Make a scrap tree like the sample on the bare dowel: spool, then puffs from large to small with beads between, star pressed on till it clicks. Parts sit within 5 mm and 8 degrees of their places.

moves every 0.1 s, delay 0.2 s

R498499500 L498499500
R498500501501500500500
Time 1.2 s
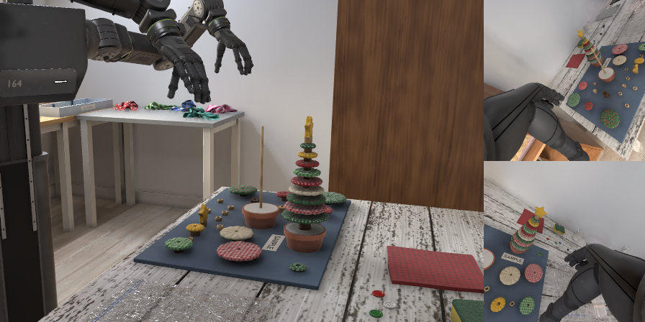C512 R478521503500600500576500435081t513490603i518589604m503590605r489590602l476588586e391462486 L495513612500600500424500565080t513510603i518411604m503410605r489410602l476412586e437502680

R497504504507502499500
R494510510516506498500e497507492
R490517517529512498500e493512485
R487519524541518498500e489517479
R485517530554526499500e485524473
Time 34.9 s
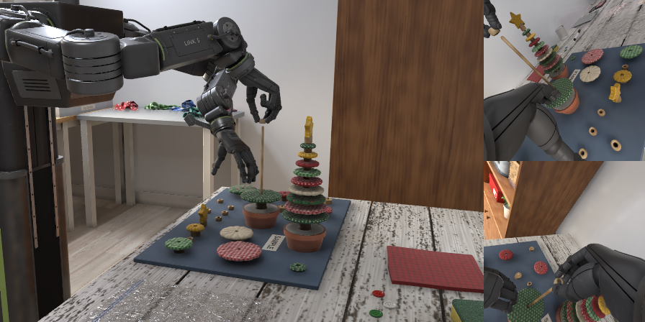C512 R516535533501599512597496522008t514528605i520548606m505549606r492534550l482534545e442504467 L497574551493599489432504573080t513519598i518402599m503401600r490401597l476404580e486513646

Lt500493503m501507504r502542459l505555470
Lm501504502r502517469l504532463
hold
Lr500501496l501500492
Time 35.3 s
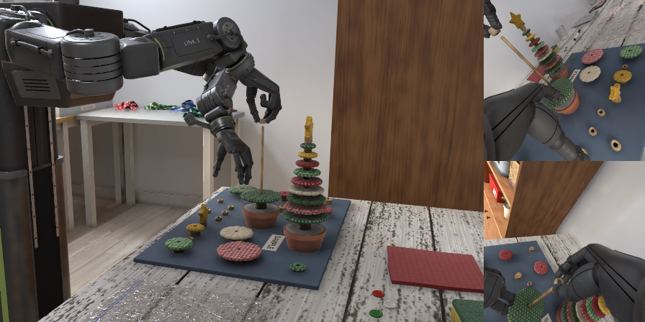C512 R516535533501599512597496522008t513528605i520548606m505549606r492534550l482534545e442504467 L497574551493599489432504573080t513512603i520410604m505409604r491464572l481460578e486513646

Lr500500495l501500496
R499500500 Lt500498501i500507502m500503500
R499501499 Lt500492501i500513501m500509500
R499503499 Lt500488501i500516501m500512500
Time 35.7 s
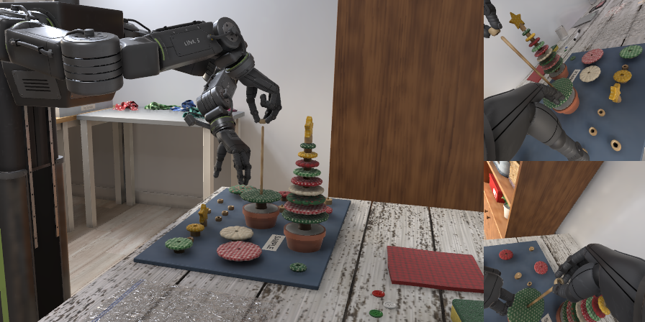C512 R516535533501599512597496522008t513528605i520548606m505549606r492534550l482534545e442504467 L497574551493599489432504573080t513510603i520411604m505410605r491466558l482468552e486513646

R499504499 Lt500489501i500512500m500512500
R499505500 Li500511500m500512500
R499506500 Lt500496499i500512500m500512500
R499506500 Lt500497498i500512500m500512500
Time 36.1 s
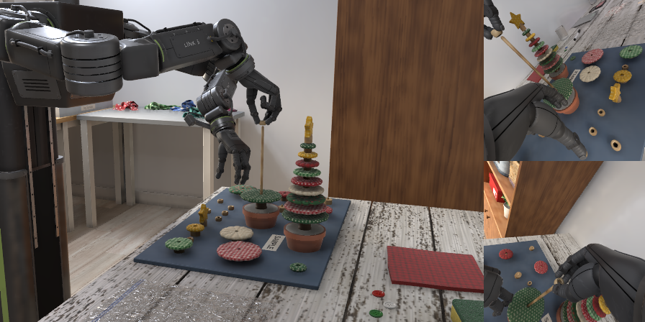C512 R516536532501599512597496522008t513528605i520548606m505549606r492534550l482534545e441505467 L497574551493599489432504573063t513500605i520427605m505422605r492466555l482468550e486513646

R499505500 Lt500493499i500505500m500512500
Lt500490500i500504500m500505500
Lt500488500m500505500
Lt500489500m500503500
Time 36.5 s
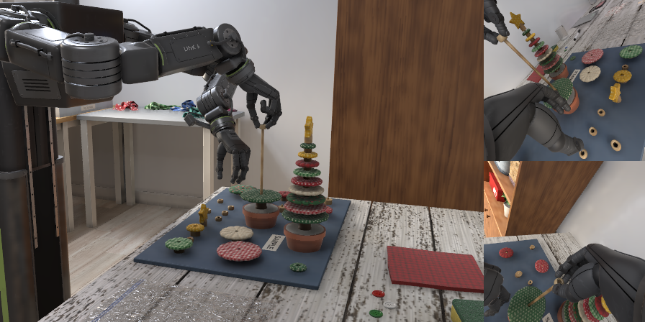C512 R516538532501599512597496522008t513528605i520548606m505549606r492534550l482534545e441506467 L497574551493599489432504573043t513494605i520440605m505436605r492466555l482468550e486513646

Lt500497499i500503499m500504499l500499499
Lt500499500i500501500m500502500
R499508499504500501500e497503498 Lt500499500
R499522498510500502500 Lt500494500i500502500m500502500
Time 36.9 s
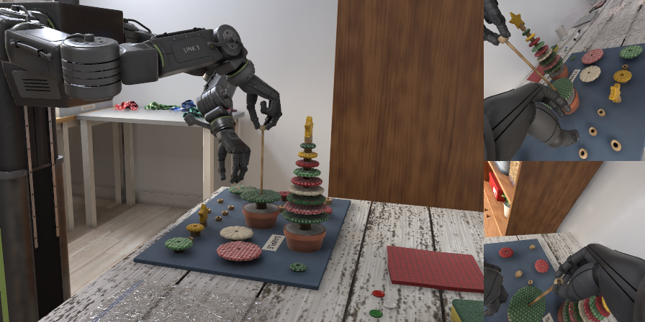C512 R516539532501599512597496522008t513528605i520548606m505549606r492534550l482534545e441506467 L497574551493599489432504573027t513482604i520442605m505441605r492466555l482467550e486513646

R499535497514500503500t499506498i499496498 Lt500498500i500499500m500499500l500500501
R499542496514500503500 Lt500497500i500501500m500501500
R500546497511500502500 Lt499500500i500499500m500499500
R500550499
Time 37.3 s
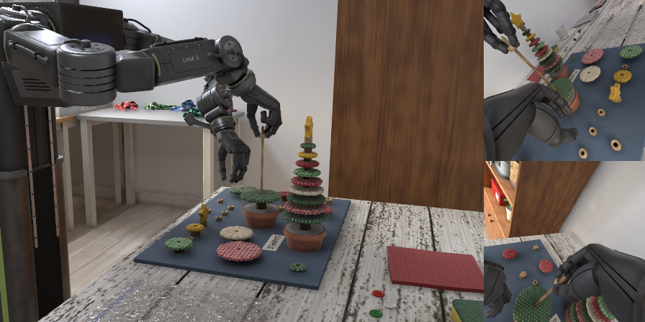C512 R516545532499598521597497522008t513528605i520548606m505549606r492534550l482534545e439510465 L497574551493599489432504573023t513479604i520443605m505443605r492466555l482467550e486513646

R499553500 Lt500501500i500499500
R499554500e496523508
R498545500e497518507
R499530500
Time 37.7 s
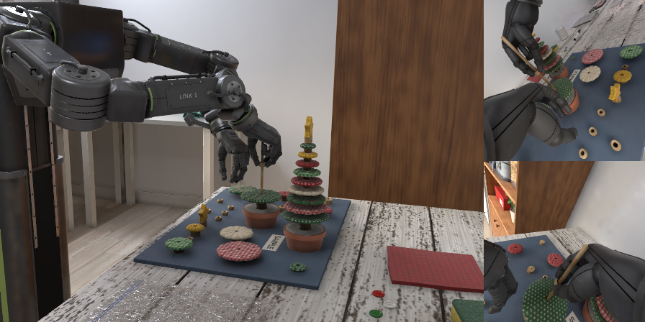C512 R516562532496595531597497522008t513528605i520548605m505549605r492534550l482534545e436520466 L497574551493599489432504573024t512479604i520442605m505442605r492466555l482467550e486513646

R499516500
R499506500
Rt500503500i500499500m500499500
R499501500t500499500i500501500m500501500
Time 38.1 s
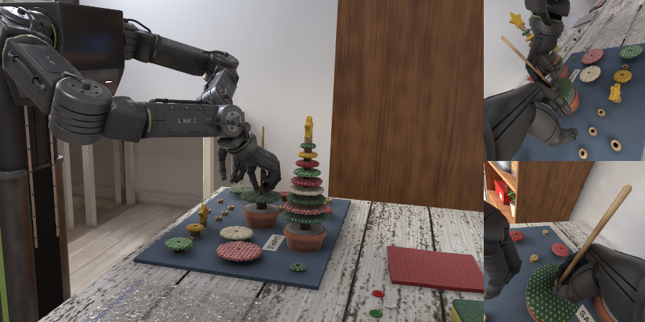C512 R516575532496595531597497522008t513528605i520548605m505549605r492534550l482534545e435525468 L497574551493599489432504573025t513480604i520442605m505442605r492466555l482467550e486513646

hold
R499500500t500498500i500502500m500502500
Rt500498500i500502500m500502500
Rt500497500i500504500m500504500
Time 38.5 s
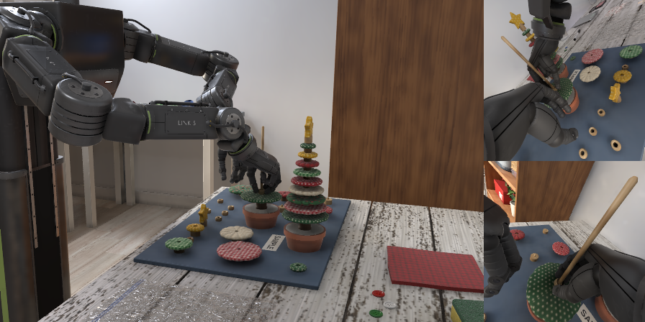C512 R516576532497595531598496522011t513526605i520549605m505550606r492534550l482534545e435525469 L497574551493599489432504573025t513480604i520442605m505442605r492466555l482467550e486513646

Rt500494500i500508500m500510500r500500502l500500501
Rm500507500l500500502
Rl500500503
Rt500499500r500500502
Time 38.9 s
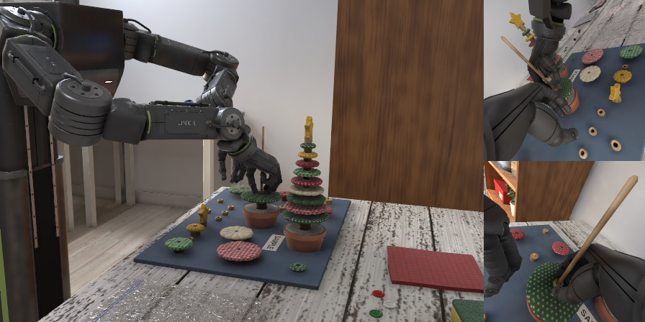C512 R516576532497595531598496522018t512523605i520553605m505554605r492534550l482534545e435525469 L497574551493599489432504573025t513480604i520442605m505442605r492466555l482467550e486513646

R499496487500501500500
R499491467500502500500r500500502l500500501
R495493449501505500500r500500502l500500501
R488502441501509501500
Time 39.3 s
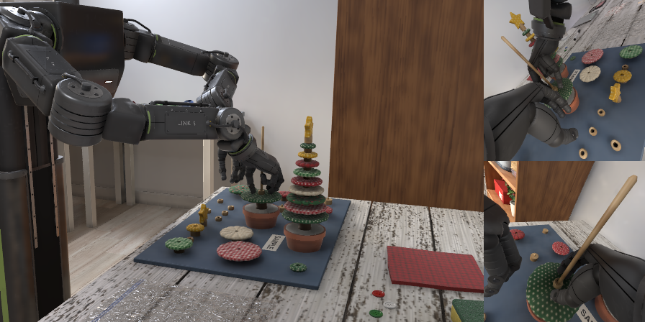C512 R516576531497595530598497522026t512520605i520558605m505559605r492534553l482534548e434525468 L497574551493599489432504573025t513480604i520442605m505442605r492466555l482467550e486513646

R482511439501512501500
R479515440501513501500e467496478
R479517440501513501500
R479517440501512502500r500499501
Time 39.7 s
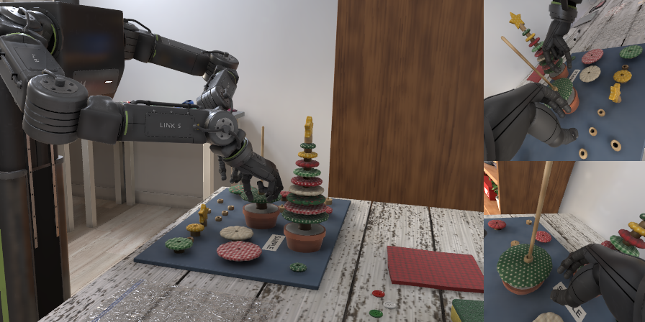C512 R514576511499595532599497512026t512520605i520558605m505559605r492534555l482534549e425523460 L497574551493599489432504573025t513480604i520442605m505442605r492466555l482467550e486513646

R480517440501512502500
R480517440501513502500
R484513453501510501500l501499501
R490507473500506500500
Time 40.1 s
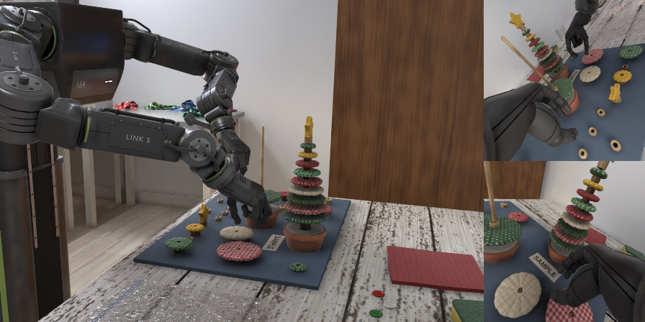C512 R507582490502594533600499497026t512520605i520558605m505559605r492534556l482534549e414522453 L497574551493599489432504573025t513480604i520442605m505442605r492466555l482467550e486513646

hold
hold
hold
hold
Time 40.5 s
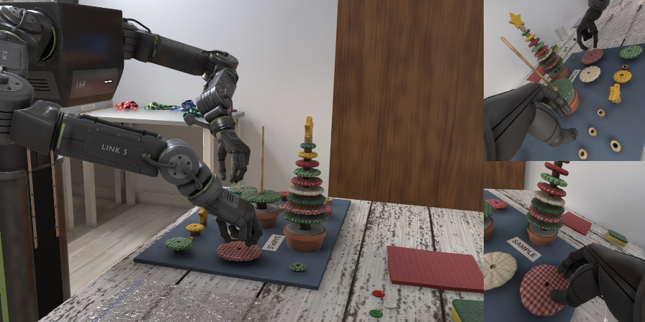C512 R504585477505594534599499488026t512520605i520558605m505559605r492533556l482533550e409521451 L497574551493599489432504573025t513480604i520442605m505442605r492466555l482467550e486513646

hold
hold
R499499502
hold
hold
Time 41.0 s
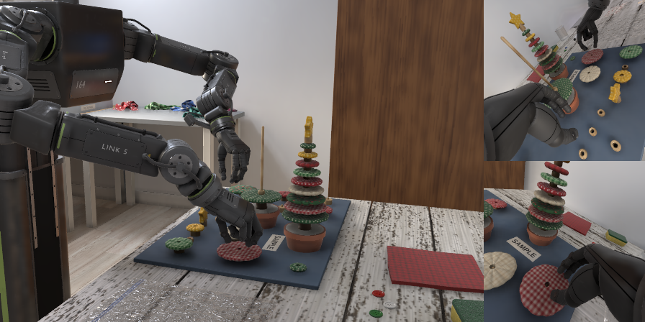C512 R504585478505594533599499488026t512520605i520558605m505559605r492533556l482533550e409521451 L497574551493599489432504573025t513480604i520442605m505442605r492466555l482467550e486513646

hold
Ri500501500
Rt500493501i500510500m501504500r500500501
Rt500476500i500528498m500517500r499502514l500499506
Rt500460492i499540491m500534495r497524537l498507526
Rt500458485i497541485m498545487r495559537l495537537
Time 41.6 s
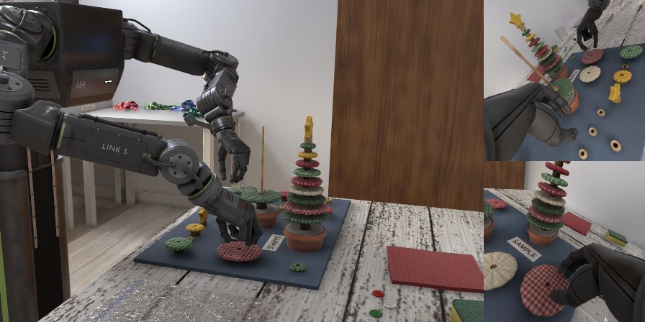C512 R504585478505594533599499488028t512519605i520560605m505559605r492533556l482533550e409521451 L497574551493599489432504573025t513480604i520442605m505442605r492466555l482467550e486513646

Rt500470484i497527486m498533487r498569520l490567518
Rr501552499l492565495
Rm500508495r502527490l497540482
Rr501512493l501513489
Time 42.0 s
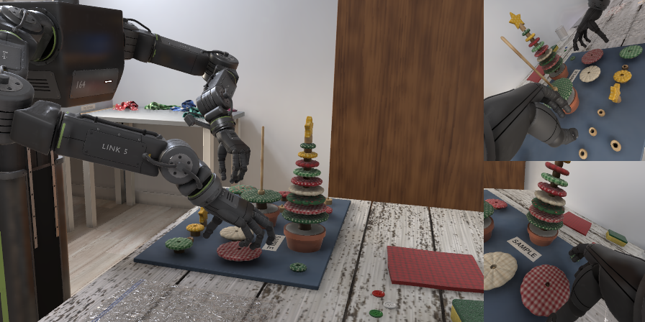C512 R504585478505594533599499488081t512475595i518606593m504603596r488582598l477565589e409521451 L497574551493599489432504573025t513480604i520442605m505442605r492466555l482467550e486513646

R499500501t500503503i500495504m500497503r500498503l503496504
R500503503t500509507i500489508m500490508r500490508l503491509
R500505504t500511508i500487509m500487509r500489509l502491509
R500507506t500510507i500491506m500492506r500495504l501497503
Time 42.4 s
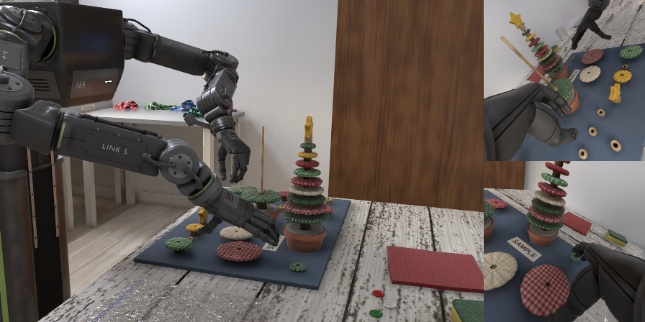C512 R504585478505594533599499488081t512469590i518609591m504610592r490609589l475603573e409521451 L497574551493599489432504573025t513480604i520442605m505442605r492466555l482467550e486513646

R499507506i500495503m500494503r500496502l500497502
R499507506t500504502i500497502
R499508506t500499500i500499501
R500510507t500500499i500496502m500497501r500499501
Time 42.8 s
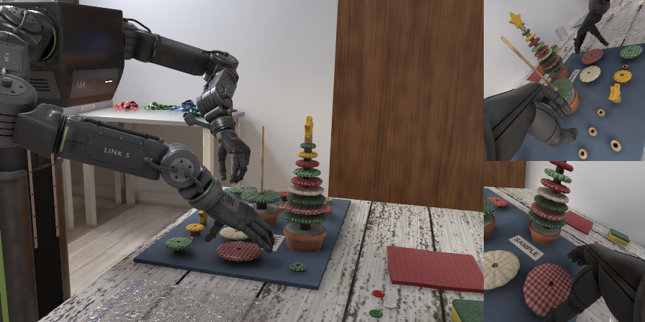C512 R504588479504594533599499488081t512481599i517597599m504598601r490598598l477595581e409523451 L497574551493599489432504573025t513480604i520442605m505442605r492466555l482467550e486513646

R500511507t500499499i500499500m500500501
R500508505t500501500i500499500
R500505503t500505502i500498501m500499500r500494503l500495504
Rt500504503i500498502m500495503
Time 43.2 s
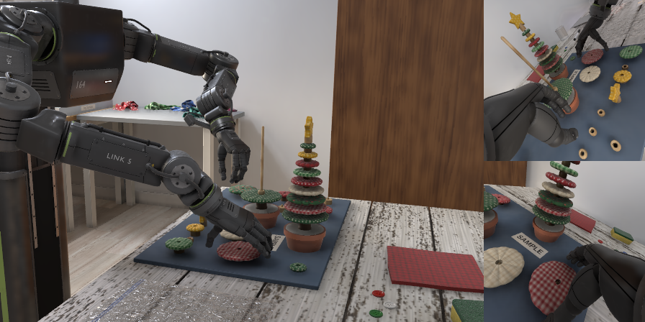C512 R504591481504594533599500488081t512482599i517594601m504595602r490596599l476593582e410525453 L497574551493599489432504573025t513480604i520442605m505442605r492466555l482467550e486513646

R499501501t500504503
Rt500503502i500497502m500496502r500495501l500496503
Rt500507503i500495503m500494501
Ri500495502m500494500r500494500l500497502
